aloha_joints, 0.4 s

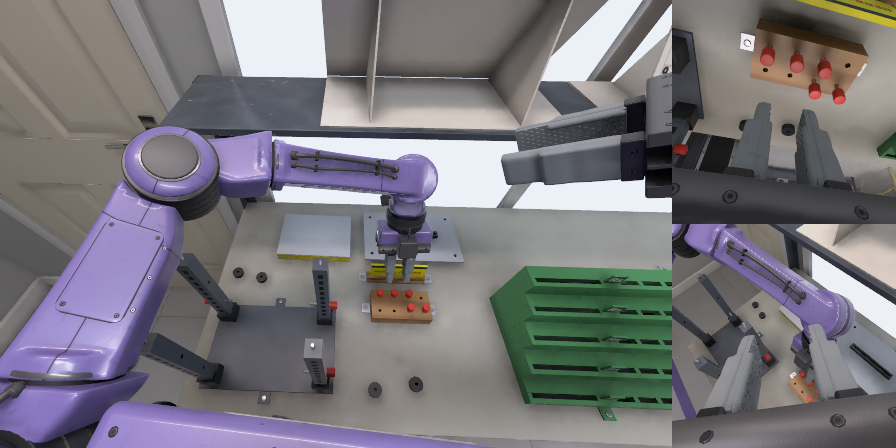R joints 153 80 80 128 -23 -79 -157, 349 -150 495, 41 70 -58, 86 -50 0, 43. L joints 108 0 69 81 -21 -91 -78, 398 -94 151, -33 -5 -94, 12 -99 2, 25. Torso joints 739. Base. Head 6 52. Camera 126 7 649, 62 6 -78, 10 -99 0
[1.888, 0.005, 1.197, 1.410, -0.366, -1.588, -1.361, 0.26, 2.665, 1.388, 1.403, 2.233, -0.400, -1.380, -2.732, 0.45, 0.739, 0.000, 0.000, 0.000, 0.100, 0.900]

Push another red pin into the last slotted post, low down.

[1.813, -0.074, 1.185, 1.293, -0.381, -1.633, -1.418, 0.26, 2.664, 1.389, 1.402, 2.235, -0.401, -1.378, -2.734, 0.45, 0.739, 0.000, 0.000, 0.000, 0.100, 0.899]
